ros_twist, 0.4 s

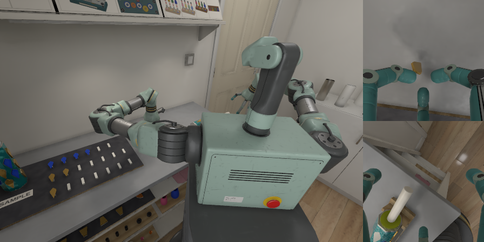R 725 -209 136, 29 24 -93, -71 -59 -37, 139, tips 0 -77 147, 67 39 146, -67 38 146. L 474 371 52, 0 0 -100, -18 -98 0, 24, tips 0 21 132, 17 -10 132, -17 -10 132. Base. Camera -335 196 659, 84 0 -54, 3 -100 5

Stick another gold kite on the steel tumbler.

right_twist: {linear: {x: 0.000, y: 0.000, z: 0.000}, angular: {x: 0.00, y: 0.00, z: 0.00}}
right_gripper: {position: 0.139}
right_thumb: {thumb_x: 0.000, thumb_y: 0.000, thumb_z: 0.000}
right_index: {index_x: 0.000, index_y: 0.000, index_z: 0.000}
right_middle: {middle_x: 0.000, middle_y: 0.000, middle_z: 0.000}
left_twist: {linear: {x: 0.042, y: 0.022, z: -0.017}, angular: {x: 0.00, y: 0.00, z: 0.00}}
left_gripper: {position: 0.025}
left_thumb: {thumb_x: 0.000, thumb_y: 0.000, thumb_z: 0.000}
left_index: {index_x: 0.000, index_y: 0.000, index_z: 0.000}
left_middle: {middle_x: 0.000, middle_y: 0.000, middle_z: 0.000}
cmd_vel: {linear: {x: 0.000, y: 0.000}, angular: {z: 0.000}}
